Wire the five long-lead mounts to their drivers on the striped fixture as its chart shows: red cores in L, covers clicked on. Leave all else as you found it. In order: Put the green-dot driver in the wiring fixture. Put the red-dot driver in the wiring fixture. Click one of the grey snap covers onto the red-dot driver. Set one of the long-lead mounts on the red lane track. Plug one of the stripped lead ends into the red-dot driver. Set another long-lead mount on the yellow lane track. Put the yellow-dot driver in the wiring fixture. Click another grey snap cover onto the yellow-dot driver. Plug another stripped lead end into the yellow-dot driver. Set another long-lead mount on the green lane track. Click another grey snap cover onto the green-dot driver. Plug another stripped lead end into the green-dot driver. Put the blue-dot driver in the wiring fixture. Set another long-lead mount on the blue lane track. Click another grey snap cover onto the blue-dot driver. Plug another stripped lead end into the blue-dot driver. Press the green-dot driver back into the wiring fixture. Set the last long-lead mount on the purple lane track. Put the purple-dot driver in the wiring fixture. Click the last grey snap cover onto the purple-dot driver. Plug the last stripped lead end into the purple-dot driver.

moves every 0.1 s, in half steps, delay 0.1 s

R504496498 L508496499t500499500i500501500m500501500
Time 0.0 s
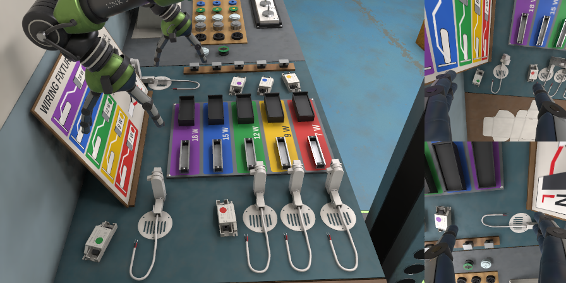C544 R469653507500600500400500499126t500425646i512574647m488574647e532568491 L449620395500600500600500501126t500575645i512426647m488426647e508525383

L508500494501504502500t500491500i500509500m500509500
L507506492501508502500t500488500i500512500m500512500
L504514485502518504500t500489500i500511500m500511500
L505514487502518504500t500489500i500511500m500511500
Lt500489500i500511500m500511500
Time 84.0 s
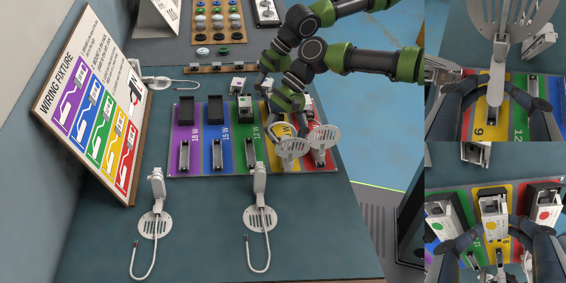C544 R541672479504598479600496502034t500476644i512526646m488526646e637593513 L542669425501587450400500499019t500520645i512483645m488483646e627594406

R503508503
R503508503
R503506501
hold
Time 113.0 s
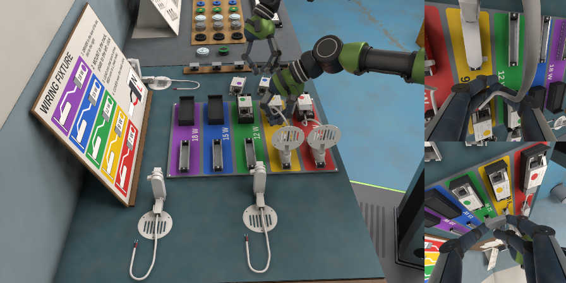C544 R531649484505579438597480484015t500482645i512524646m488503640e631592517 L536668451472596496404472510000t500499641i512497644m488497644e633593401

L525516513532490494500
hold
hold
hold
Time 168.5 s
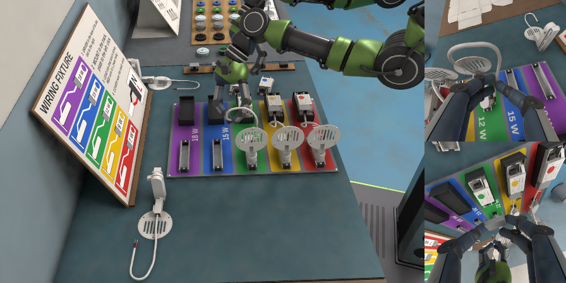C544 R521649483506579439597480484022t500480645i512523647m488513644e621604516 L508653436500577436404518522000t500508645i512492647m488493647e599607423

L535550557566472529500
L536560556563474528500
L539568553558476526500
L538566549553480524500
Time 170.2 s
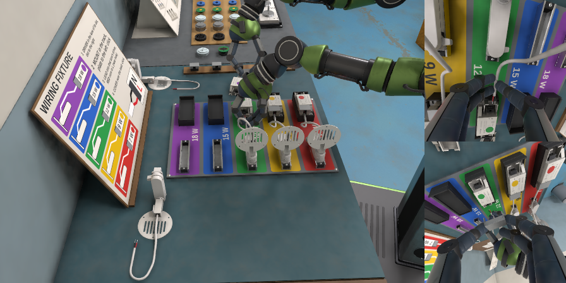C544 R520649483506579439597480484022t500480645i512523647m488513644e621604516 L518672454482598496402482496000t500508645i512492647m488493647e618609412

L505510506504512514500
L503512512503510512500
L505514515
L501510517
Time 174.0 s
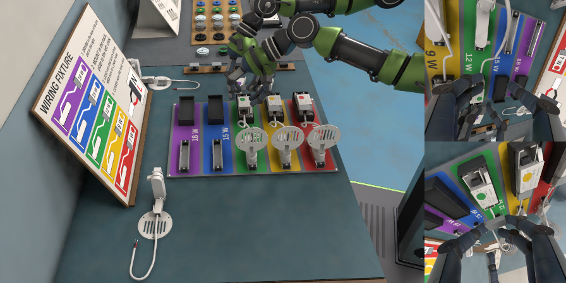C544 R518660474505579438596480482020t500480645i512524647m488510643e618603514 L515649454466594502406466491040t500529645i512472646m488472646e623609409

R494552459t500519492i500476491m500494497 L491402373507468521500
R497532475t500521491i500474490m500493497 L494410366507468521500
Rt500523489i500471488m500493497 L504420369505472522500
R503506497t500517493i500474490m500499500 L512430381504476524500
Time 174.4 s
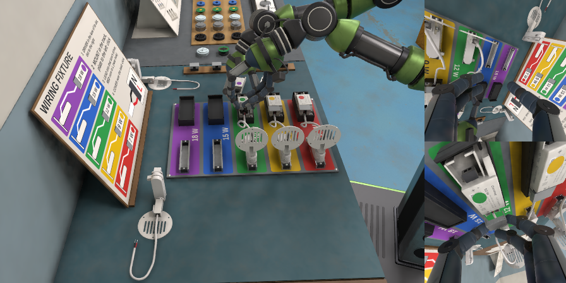C544 R517668467504579439596480480015t500482644i512525647m488504641e615601511 L513633433455589500414457473040t500529645i512472646m488472646e631608407

Rt500510498i500478493m500506503 L514448410503482521500
Rt500507499i500479493m500508504 L514466443502488514500
L509482472
Rt500510497i500481494m500503501
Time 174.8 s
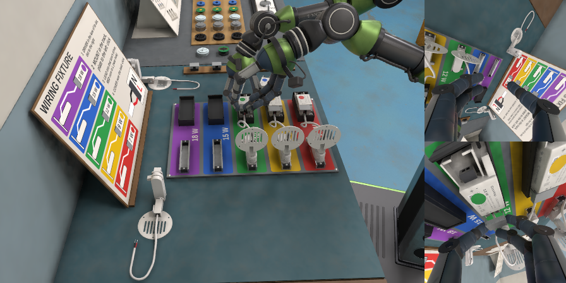C544 R517669467503579439596480480018t500481645i512524647m488508643e615601511 L514624418446584497422449464040t500529645i512472646m488472646e640607407

hold
hold
hold
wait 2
R502500504
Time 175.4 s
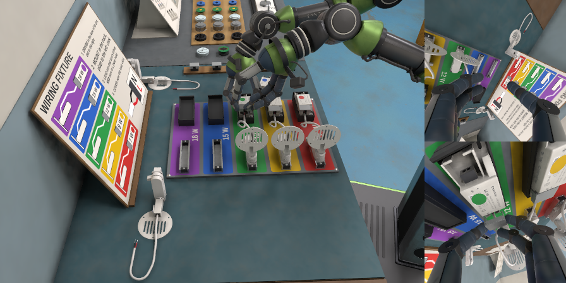C544 R517669467503579439596480480019t500480646i512524647m488510643e615601511 L514624417446584497423448463040t500529645i512472646m488472646e640607407

R500506504501498502500
R499510507
R500516504
R502518504
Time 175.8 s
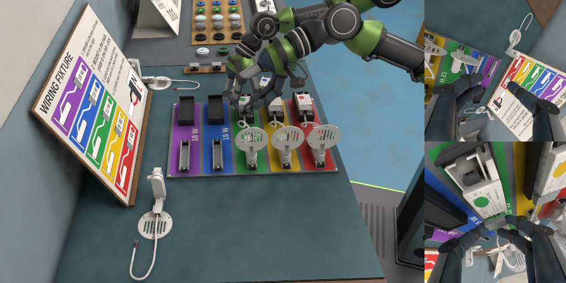C544 R516670468503579439596481480019t500480646i512524647m488510643e614601511 L514624417446584497423448463040t500529645i512472646m488472646e640607407

R501520502
R501522502
R502522499
R504526500t500512495m500499499
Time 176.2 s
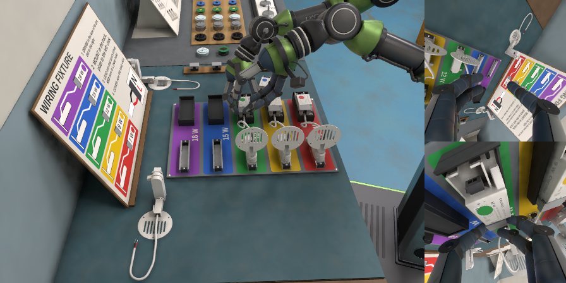C544 R516673468503579439596481481019t500481645i512524647m488510643e613600511 L515624417446584497423448463040t500529645i512472646m488472646e640607407

R504526500t500514494i500477492m500496498
Rt500516493i500474491m500493497
R506514499t500521490i500474492m500492497
R509506500t500523489i500472491m500490496
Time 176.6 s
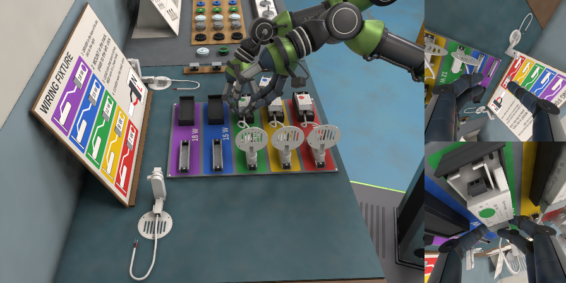C544 R516674468503579438596481480017t500484643i512526646m488509643e612600511 L515624417445584497423448463040t500529645i512472646m488472646e640607407

R509502500t500525487i500469490m500488495
R509500500
Ri500469489m500492496
hold
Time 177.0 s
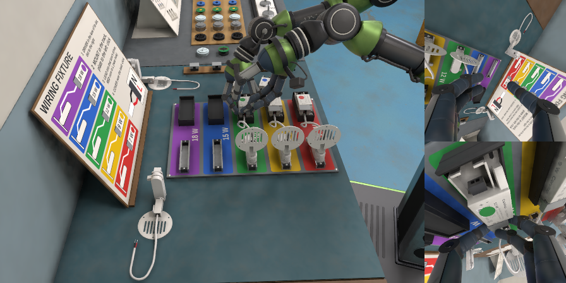C544 R516673468503579439596481481015t500484643i512526647m488505641e612600511 L514624417446584497423448463040t500529645i512472646m488472646e640607407

Rt500525486m500496498
Rm500498500
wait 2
R506502499t500513494i500483495m500500501
R506500499t500499500i500499500m500499500
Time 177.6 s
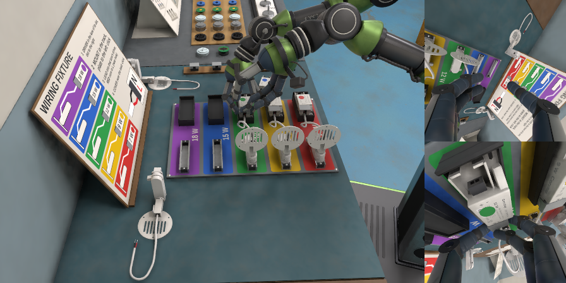C544 R516673468503579439596481481013t500484643i512526647m488503640e613600511 L514624417446584497423448463040t500529645i512472646m488472646e640607407

R506500499500500500500t500499500i500501500m500502500
Rt500498500i500503500m500504500
R504498500t500498500i500504500m500505501
R504492500t500492501i500508500m500516504
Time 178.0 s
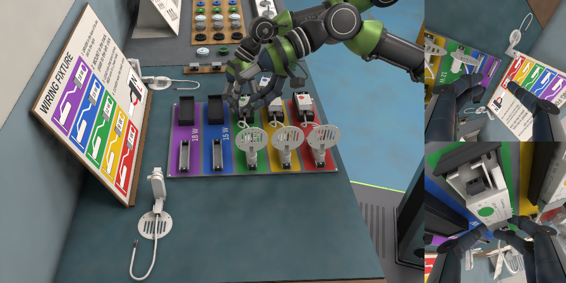C544 R516673468504579439596481481018t500481644i512528647m488504640e613600511 L514624417446584497423448463040t500529645i512472646m488472646e640607407

R503478503498500501500t500480501i500514500m500527506
R506464504495500504500t500470501i500520500m500534506
R514458511484498514500t500479500i500514499m500528503
R526460519471498524500t500489500i500506499m500518501
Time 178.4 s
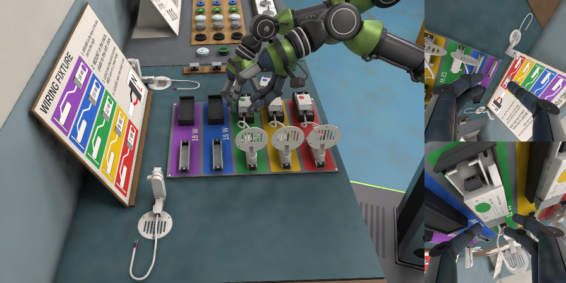C544 R517671468503579438596481481053t500463645i512540647m488527646e615601511 L514624417446584497423448463040t500529645i512472646m488472646e640607407

R543468531462502537500t500498500m500509500
R555472543459508549500
R569474555467518557500m500502500
R579474563476528559500
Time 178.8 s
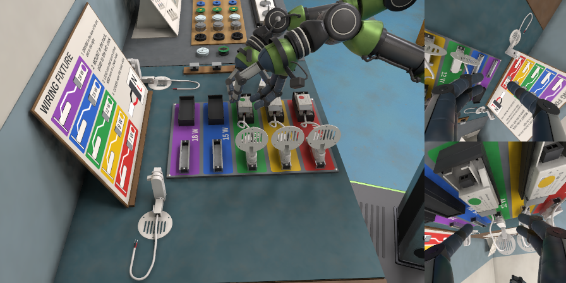C544 R522665472490565425598496483076t500453645i512547646m488545647e629606516 L514624417446584497423448463040t500529645i512472646m488472646e640607407

R588476568493536552500m500501500
R591480571509540544500
R587484566518540534500
R570490552518530520500
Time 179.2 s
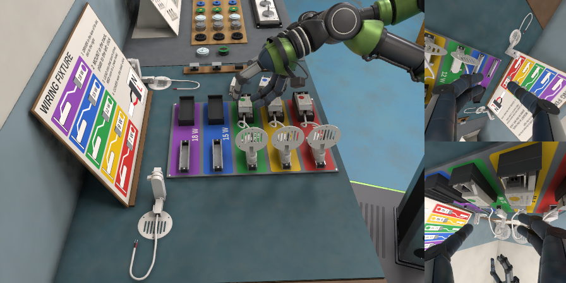C544 R534660482458552425591524466076t500453645i512546646m488545647e656609517 L515624417446584497423448463040t500529645i512472646m488472646e640607407

R550494537515522509500
R535496528512514503500
R530498524512512501500 L500500500
R530498522512512501500
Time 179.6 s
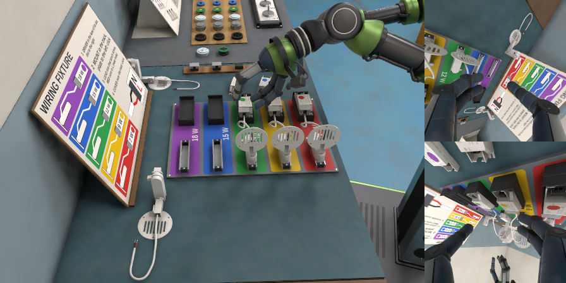C544 R544659490444555438583536456077t500453645i512546646m488546647e672607517 L515624417446584497423448463040t500529645i512472646m488472646e640607407

R530496522512512503500
R530496522512510503500
R530496522512510503500
R528496523512510501500
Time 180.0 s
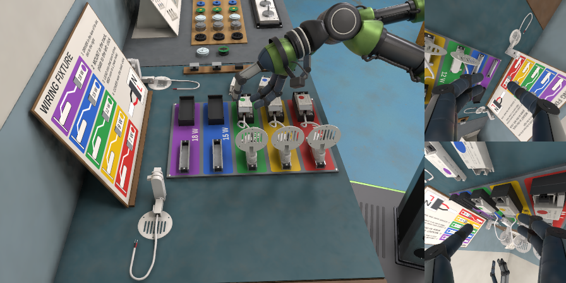C544 R548659494439558446579540454077t500453645i512546646m488546647e678606517 L514624417446584497423448463040t500529645i512472646m488472646e640607407

R525498522511510500500
R524502520510508498500
R518502511507506497500
R511502506
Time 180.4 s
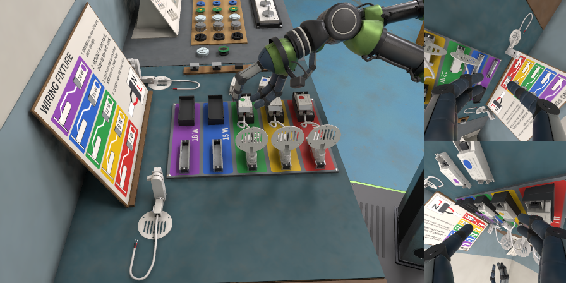C544 R553659498437562453577542452077t500453645i512546646m488546647e683604518 L514624417446584497423448463040t500529645i512472646m488472646e640607407

hold
hold
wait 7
R501498506502502499500
R501498517504506498500
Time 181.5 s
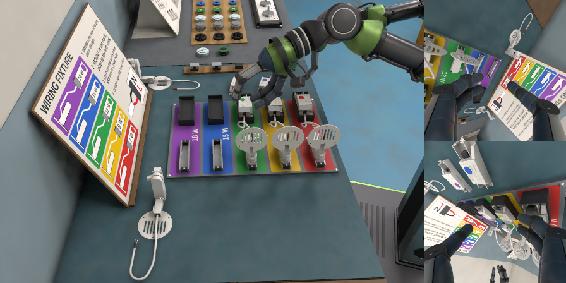C544 R554659499437563455577542452077t500453645i512546646m488546647e684604518 L515624417446584497423448463040t500529645i512472646m488472646e640607407

R502498534507512497500
R506500552513518494500
R514502570517524490500
R525504583519528485500
